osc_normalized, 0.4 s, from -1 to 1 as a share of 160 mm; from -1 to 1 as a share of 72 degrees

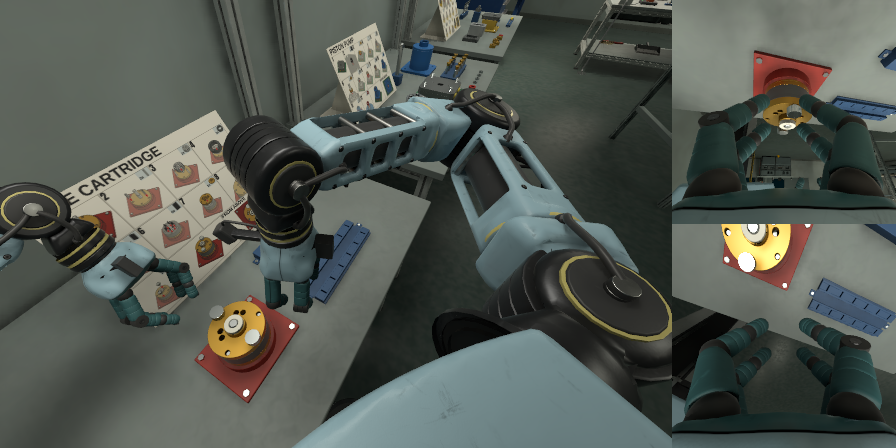R 302 -110 212, 0 1 -100, 73 -69 0, 31, tips 19 -23 131, 19 23 131, -19 22 130, -19 -23 131. L 425 67 148, -37 -29 -88, 61 -80 0, 30, tips 19 23 131, 19 -22 131, -19 -23 131, -19 23 131. Base. Camera 117 -46 574, 53 -38 -76, -58 -81 0

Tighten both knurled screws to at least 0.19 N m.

[0.002, -0.105, 0.085, 0.000, 0.000, 0.000, 0.45, 0.000, 0.000, 0.000, 0.000, 0.000, 0.000, 0.000, 0.000, 0.000, 0.000, 0.000, 0.000, 0.104, 0.430, 0.247, 0.000, 0.000, 0.000, 0.47, 0.000, 0.000, 0.000, 0.000, 0.000, 0.000, 0.000, 0.000, 0.000, 0.000, 0.000, 0.000, 0.000, 0.000, 0.000]
